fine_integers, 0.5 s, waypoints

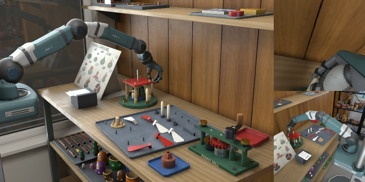R 811 69 108, -3 32 -95, 91 -38 -16, 6, tips 15 36 124, 24 57 126, 6 56 125. Base. Camera -173 -1428 637, 48 82 -31, 86 -51 -3
81117,6905,10797,-23873,-15427,-2252,595,1505,3551,12395,2406,5692,12623,569,5601,12481,0,0,0

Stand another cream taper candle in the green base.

81217,6842,9983,-23870,-15482,-2271,0,1605,4151,12195,2306,5092,12323,569,5451,12481,-1,0,-2
